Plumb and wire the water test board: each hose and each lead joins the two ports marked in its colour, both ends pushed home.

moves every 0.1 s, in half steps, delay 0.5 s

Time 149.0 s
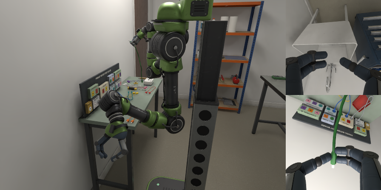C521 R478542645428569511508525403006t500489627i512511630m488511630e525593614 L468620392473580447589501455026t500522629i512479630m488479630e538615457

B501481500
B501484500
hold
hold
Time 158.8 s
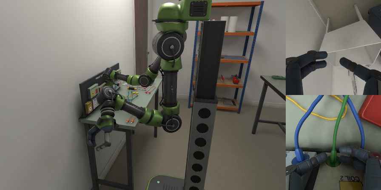C521 R427653644489599504487502401027t500477630i512521631m488521631e510600588 L448624416458582460568499427026t500522629i512479630m488478630e537616461

R672456509498558501500 L505510655503560489500
R676456510501566502500 L515510654503560489500
R678456507503570503500 L529510652502562487500
R679456507506570505500 L543510650502564485500
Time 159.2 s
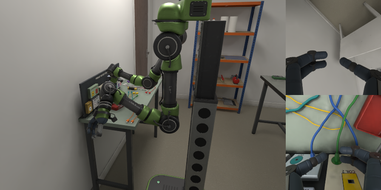C521 R442643644488599505478502403027t500478630i512522630m488521631e519606586 L439626445453586480537498407026t500522629i512479630m488478630e535616458

R679458505512564507500 L563512642499566482500
R679458505521556508500 L580512633496570480500
R679458505525552507500 L596512617494574481500
R677456505525550505500 L601512607495580483500
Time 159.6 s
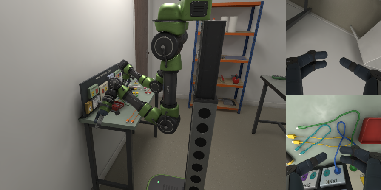C521 R471636646489599509445501417027t500478630i512522630m488521631e534612581 L440628473455589497502498400026t500522629i512479630m488478630e535616457

R667460506519546501500 L591514602493584483500
R650464505511542497500 L571514604490586486500
R619472506501536496500 L543514616488586489500
R590478507493530498500 L521516634488586489500
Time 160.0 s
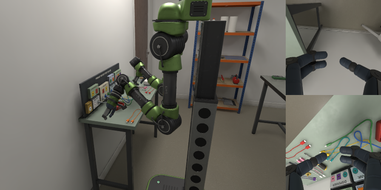C521 R501628648488597523419504441026t500478630i512522630m488521631e550616573 L453630497467594511462497407026t500522629i512479630m488478630e535616454

R554488505 L505516649487584491500
R526494503496510499500 L498516655486584494500
L497514657487580498500
L499514657487578500500
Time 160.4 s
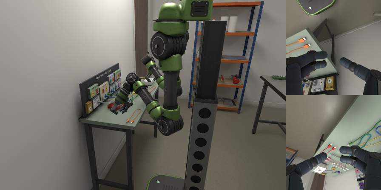C521 R527622649495594532407507463026t500478630i512522630m488521631e557616566 L466633515482597517422497437026t500522629i512479630m488478630e534616453

L500514659488572502500
L500514659490568501500
L498514653490560503500
L499512644492552502500
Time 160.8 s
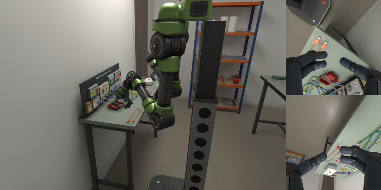C521 R534620650498596529405507471026t500478630i512522630m488521631e556616567 L466636542495599514402497482026t500522629i512479630m488479630e525616467

L500510619497538503500
L500506590499526502500
L498504551501514502500
L500500521
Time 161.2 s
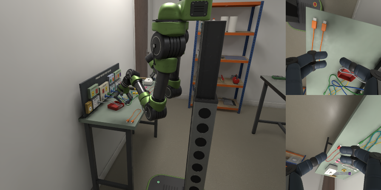C521 R534620650498596529404507471026t500478630i512522630m488521631e556616567 L466638566499600508402497519026t500522629i512479630m488479630e519613481

hold
hold
hold
hold
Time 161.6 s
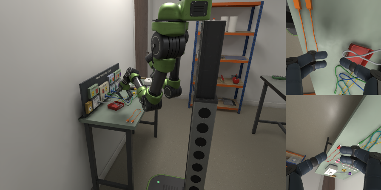C521 R534620650498596529404507471026t500478630i512522630m488521631e556616567 L466640586498600504409497541026t500522629i512479630m488479630e514606499

B500498500
B500491500
B500482500
B500473500
B500465501
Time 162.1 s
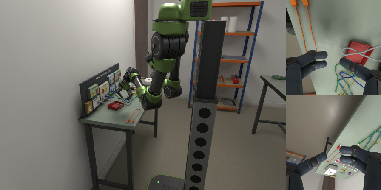C521 R534620650498596529404507471026t500478630i512522630m488521631e556616567 L466640587498600505409496541026t500522629i512479630m488479630e514606499

B500458501
B499452501
B499447500
B500444500
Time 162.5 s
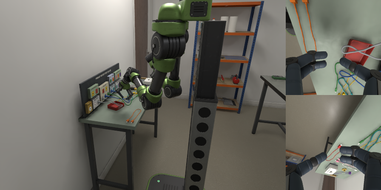C521 R535620652498595530404507471026t500478630i512522630m488521631e557616571 L467640590498600506409496541026t500522629i512479630m488479630e515606503

B500442501
B500441501
B499442501
B499444501
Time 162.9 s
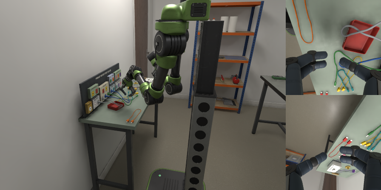C521 R540620673498596529405507471026t500478630i512522630m488521631e564616594 L472640611498600505409496541026t500522629i512479630m488479630e521606526

B500448501
B500454500
B500460500
B499467500
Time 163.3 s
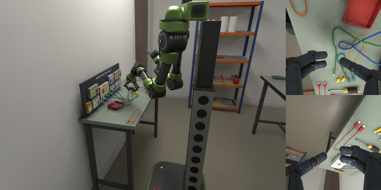C521 R546621699498596529405507471026t500478630i512522630m488521631e570616619 L479641636498600505409496541026t500522629i512479630m488479630e527606551

B500476501
B500485500
B500493500
hold
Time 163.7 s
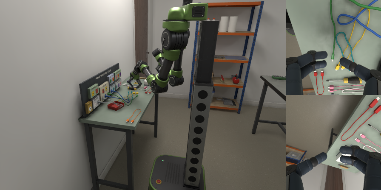C521 R551621718498596529405507471026t500478630i512522630m488521631e574616635 L484641655498600505409496541026t500522629i512479630m488479630e532606566

hold
L502498499500502500500
hold
hold
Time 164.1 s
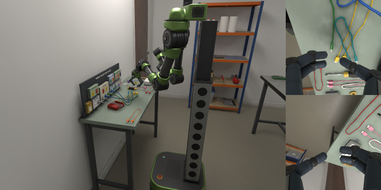C521 R554621729498596529405507471026t500478630i512522630m488521631e577616646 L487641666498600505409496541026t500522629i512479630m488479630e535606578

hold
hold
hold
L503518495
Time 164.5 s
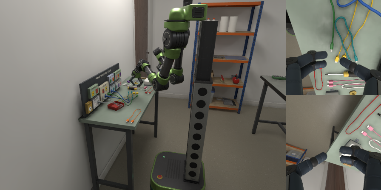C521 R554620728498596530405507470026t500478630i512522630m488521631e577616646 L486640665498600505409496541026t500522629i512479630m488479630e535606578

L503540495
L503566495
L503580495
L503578495
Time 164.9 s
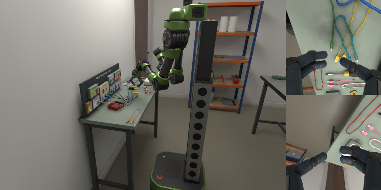C521 R554621729498596529405507470026t500478630i512522630m488521631e577616647 L486640666498600505409497541026t500522629i512479630m488479630e535606578

L503564495
R501498498 L503538495
hold
L503504497502502499500
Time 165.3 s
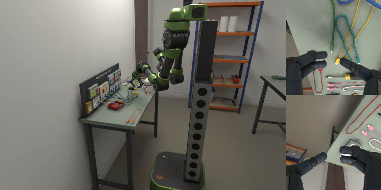C521 R554620729498596529405507470026t500478630i512522630m488521631e577616647 L487648666498600505409497541026t500522629i512479630m488479630e535607576

hold
L501498498
hold
L500508500
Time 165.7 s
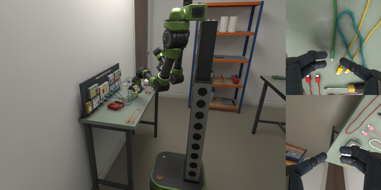C521 R554620729498596529405507470026t500478630i512522630m488521631e577616647 L487658665498600505409497541026t500522629i512479630m488479630e536607575

L501524502
L501538504501500502500
L501542504
L502540499
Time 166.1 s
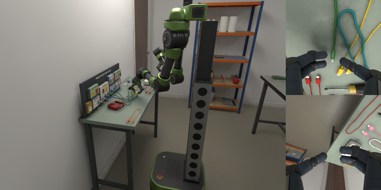C521 R554620729498596529405507470026t500478630i512522630m488521631e577616647 L487659665499600505409497542026t500522629i512479630m488479630e536608575

L501532498
L501522498
hold
hold
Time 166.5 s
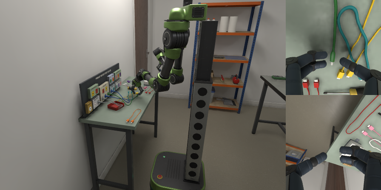C521 R554620729498596529405507470026t500478630i512522630m488521631e577616647 L487663666499600505409496542026t500522629i512479630m488479630e536607575

hold
Lt500496500i500503501m500504500
L501506498i500504501m500505500
Lt500496501i500504501m500505500
